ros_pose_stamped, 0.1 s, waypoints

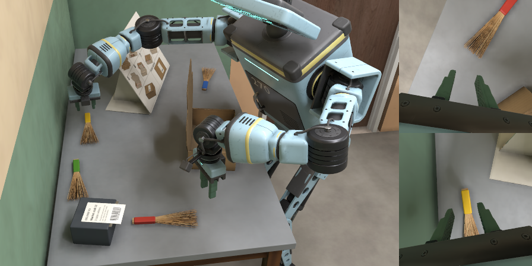R 607 -483 82, -12 -42 -90, -96 28 0, 46. L 492 185 131, -1 2 -100, -10 -99 -1, 39. Base. Camera 1065 968 1062, -45 -66 -60, -84 55 2
right_pose: {position: {x: 0.6073, y: -0.4835, z: 0.0818}, orientation: {x: 0.583, y: -0.780, z: 0.135, w: 0.181}}
right_gripper: {position: 0.0463}
left_pose: {position: {x: 0.4923, y: 0.1849, z: 0.1311}, orientation: {x: -0.999, y: 0.052, z: 0.003, w: 0.007}}
left_gripper: {position: 0.0391}
base: {forward: 0.0000, left: 0.0000, turn_left: 0.000}

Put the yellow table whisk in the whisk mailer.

right_pose: {position: {x: 0.6086, y: -0.4870, z: 0.0796}, orientation: {x: 0.560, y: -0.795, z: 0.137, w: 0.188}}
left_pose: {position: {x: 0.4932, y: 0.1851, z: 0.1308}, orientation: {x: -0.999, y: 0.052, z: 0.003, w: 0.007}}
base: {forward: -0.0003, left: 0.0004, turn_left: 0.000}
